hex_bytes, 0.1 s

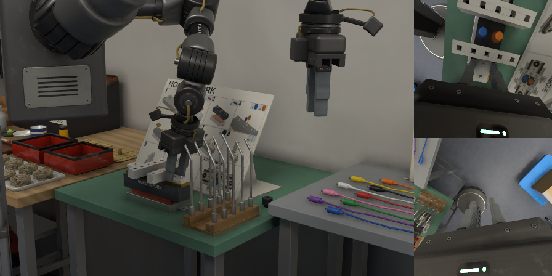R 181 198 1007, -1 100 0, 16 0 -99, 28. L -80 461 1479, -19 97 16, 65 0 76, 32. Base. Camera 549, 0 24 97, 100 0 0

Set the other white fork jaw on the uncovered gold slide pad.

800800800800800800BF1800800800800800800926800800800
